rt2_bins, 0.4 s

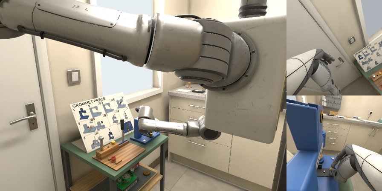R 601 -274 829, 40 -12 -91, -28 -96 0, 0, tips 17 41 132, 20 62 134, 7 48 67, -11 46 60. L 617 238 1448, 0 0 -100, -100 0 0, 104, tips 9 10 133, 25 -112 135, 6 -113 135, -11 -113 131. Camera -47 585 1342, 62 -75 -24, -77 -63 -1

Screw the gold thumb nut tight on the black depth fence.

0 128 128 128 128 127 124 255 128 128 128 128 128 128 128 128 128 128 128 128 128 128 128 128 128 128 0 128 128 128 128 128 128 128 128 128 128 128 128
